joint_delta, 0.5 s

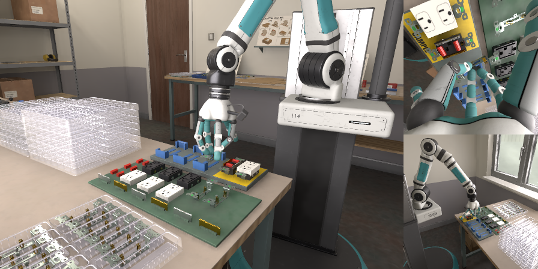R joints 36 13 131 8 30 38, 406 -233 824, 13 -2 -99, 15 -99 4, 10, tips 0 -9 147, 111 -36 129, 13 18 147, -3 8 147, -117 -38 125. Torso joints 573. Base. Camera 1071 61 1103, -85 -43 -30, -45 89 0

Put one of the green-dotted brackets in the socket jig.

R574516527517465408490t500509495i500500500m500500499r505488493l500500500 B500500500
